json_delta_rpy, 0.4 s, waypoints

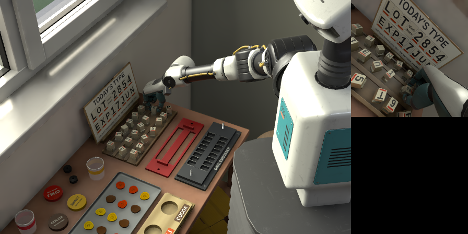R 306 -690 32, 0 0 -100, 90 -44 0, 6, tips 15 31 125, 15 61 126, 6 43 74, -10 40 66, -22 39 59. Base. Camera 376 746 1275, -8 -74 -67, -99 11 -1

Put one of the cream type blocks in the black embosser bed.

{"arm": {"position": {"x": -0.5, "y": 0.2, "z": 17.7}, "rotation": {"roll": -0.2, "pitch": 0.1, "yaw": -0.2}, "grip": 0.00, "thumb": {"thumb_x": 1.2, "thumb_y": 14.3, "thumb_z": -4.6}, "index": {"index_x": 2.7, "index_y": -14.7, "index_z": -6.0}, "middle": {"middle_x": 0.0, "middle_y": 0.1, "middle_z": -4.4}, "ring": {"ring_x": 0.0, "ring_y": 0.0, "ring_z": -4.1}, "little": {"little_x": 1.2, "little_y": 1.0, "little_z": -3.4}}}
